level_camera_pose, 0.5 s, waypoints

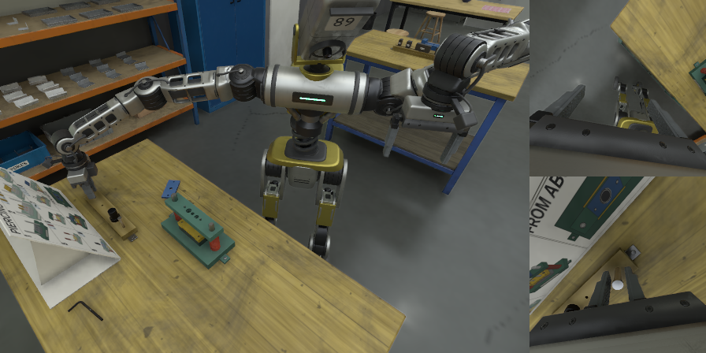R -585 727 717, 0 100 -1, -30 1 95, 26. L 334 387 509, 0 100 0, -98 0 18, 110. Base. Camera 776, 1 67 74, 100 -1 0
R354682429500600499470501595026 L583597377500600500402500518110 B500500500

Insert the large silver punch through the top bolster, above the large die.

R354683429500600500470500595026
